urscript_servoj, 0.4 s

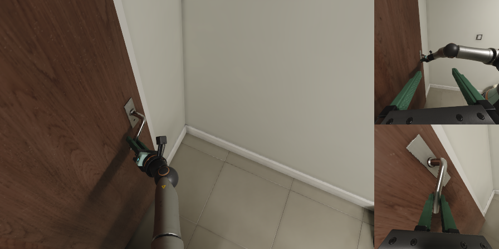R joints 100 -11 119 77 153 31 -48, 669 -505 968, 81 -41 -43, -59 -47 -65, 16. L joints 45 43 -17 124 -71 59 -15, 386 57 1171, 16 -98 -12, -98 -18 10, 80. Torso joints 311. Camera 323 -220 1847, 21 -42 -88, -90 -43 -1
servoj([1.7399, -0.1853, 2.0847, 1.3468, 2.6750, 0.5333, -0.8385]) # right
rq_move(205) # right
servoj([0.7780, 0.7516, -0.2995, 2.1570, -1.2376, 1.0220, -0.2612]) # left
rq_move(0) # left
set_torso([0.311])

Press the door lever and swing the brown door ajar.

servoj([1.9821, -0.2668, 2.2127, 1.7448, 2.5668, 0.6616, -0.6990]) # right
rq_move(255) # right
servoj([0.7874, 0.7499, -0.3039, 2.1553, -1.2410, 1.0226, -0.2538]) # left
set_torso([0.309])
